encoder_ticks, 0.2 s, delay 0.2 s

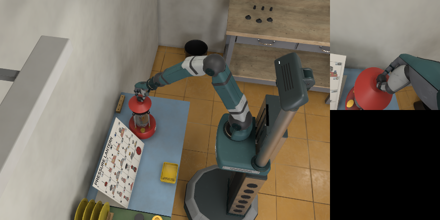R joints 18 25 113 4 21, 609 -154 323, 12 18 -98, 82 -57 0, 12, tips 15 28 124, 15 65 125, 7 45 63. Torso joints 785. Base. Camera 281 920 1763, 10 -57 -81, -99 -16 0
2257,2333,3329,2090,2282,12,15,28,124,15,65,125,7,45,63,785,0,0,2048

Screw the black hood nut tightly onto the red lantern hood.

2260,2328,3353,2052,2363,0,17,43,120,17,50,121,7,45,63,785,0,0,2048
